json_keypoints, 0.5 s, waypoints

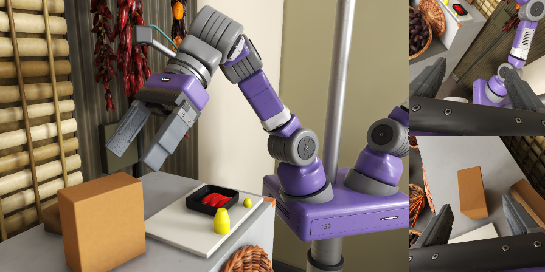R 442 -634 134, 38 -61 -70, -85 -52 -1, 79. L 389 40 227, -25 -87 -42, -93 11 34, 94. Camera 872 -633 266, -94 21 -25, 22 97 0
{"right": {"points": [397.1, -561.1, 218.5, 484.6, -608.0, 135.0, 400.4, -659.5, 134.0]}, "left": {"points": [419.2, 144.7, 277.2, 335.5, 46.4, 246.2, 441.9, 34.0, 207.4]}}

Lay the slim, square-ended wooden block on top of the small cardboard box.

{"right": {"points": [302.6, -581.7, 201.7, 389.4, -633.2, 118.9, 299.4, -682.8, 119.2]}, "left": {"points": [418.7, 144.1, 277.4, 335.0, 45.7, 246.3, 441.5, 33.4, 207.5]}}
